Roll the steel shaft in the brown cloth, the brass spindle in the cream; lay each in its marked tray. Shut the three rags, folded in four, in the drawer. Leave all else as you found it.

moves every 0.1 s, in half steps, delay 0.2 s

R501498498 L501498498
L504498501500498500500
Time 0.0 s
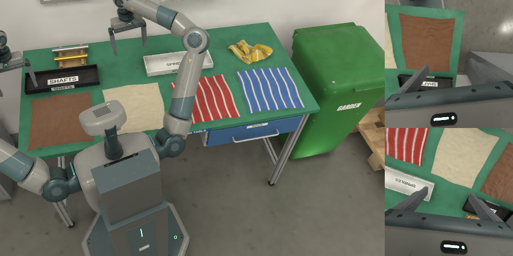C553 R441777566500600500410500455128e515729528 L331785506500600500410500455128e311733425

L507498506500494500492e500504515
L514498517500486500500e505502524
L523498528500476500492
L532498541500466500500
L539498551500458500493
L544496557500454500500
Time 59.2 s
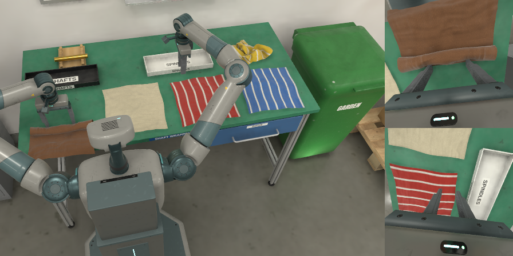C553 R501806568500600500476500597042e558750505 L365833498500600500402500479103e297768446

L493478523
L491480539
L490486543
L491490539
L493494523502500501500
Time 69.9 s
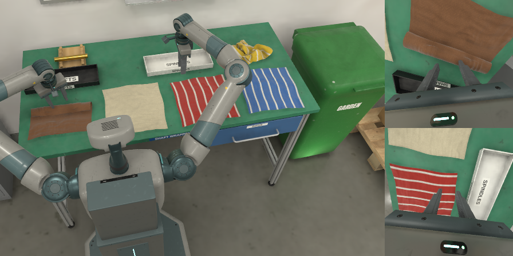C553 R501806568500600500476500597042e558750505 L358827526495598520423509437060e301767453

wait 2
L499500498
L498504499
L500508500
L500510500
L500512500
L500512500
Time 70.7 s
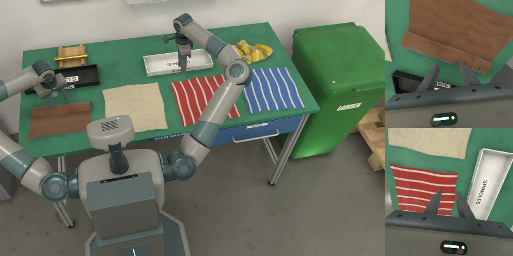C553 R502806568500600500476500597042e558750505 L357828526495598520423509437060e300768453

L501512498
L502510494
L503510490
L502510486
L503512484
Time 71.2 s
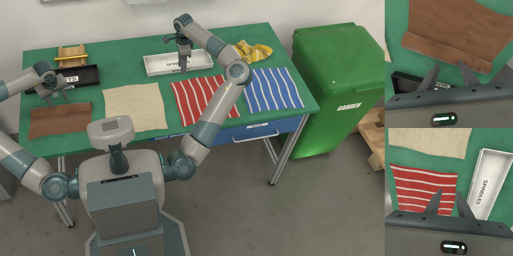C553 R502806568500600500476500597042e558750505 L358828526494598520423508437060e300768454

L503512482
L504512480
L504510480
L504512478
L507512477
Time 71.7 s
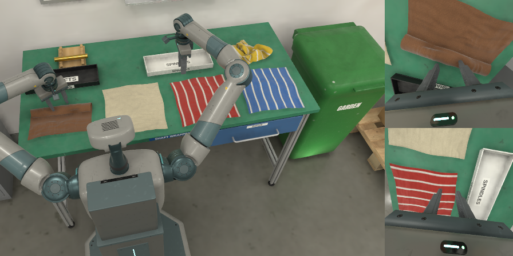C553 R502806568500600500476500597042e558750505 L358829523494598520423508437060e300768452

L507514477
L507514477
L507514477
L507514477
L505514476
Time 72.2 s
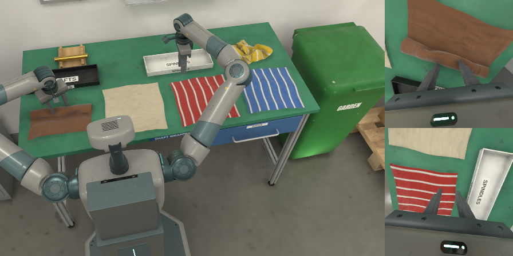C553 R502806568500600500476500597042e558750505 L359829519494598521423508437060e299769451

L505514474499500498500
L505514474
L505514474
L505514476
L505514476
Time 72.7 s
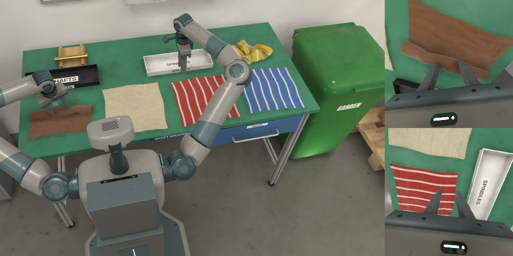C553 R502806568500600500476500597042e558750505 L360829515496598522423511437060e297769448

L505514476
L505512476
L504512478
L504512478
L504514478
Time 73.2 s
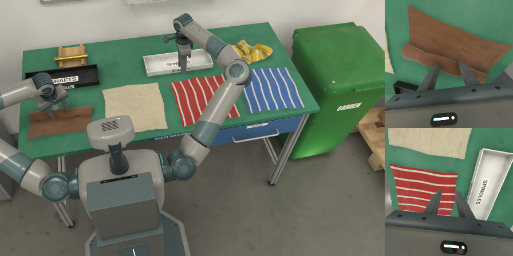C553 R502806568500600500476500597042e558750505 L362830511496597522423511437060e296770446

L504514478
L504512480
L503512482
L502512486
hold
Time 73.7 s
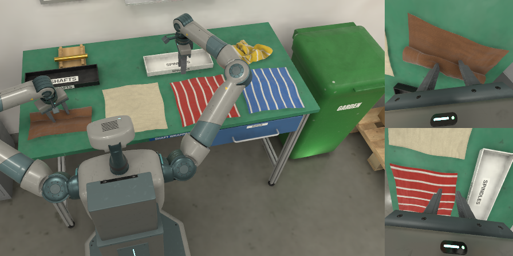C553 R502806568500600500476500597042e558750505 L362830508496597522423511437060e296770445

hold
hold
hold
L499508496
L500502494
L500496494
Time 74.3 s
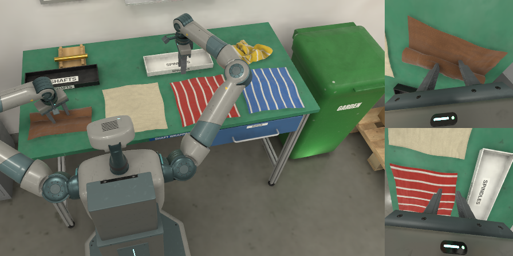C553 R502806568500600500476500597042e558750505 L363830507496597522423511437060e295770444

L499488496
L498480508
L494474521
L491472537
L488474547
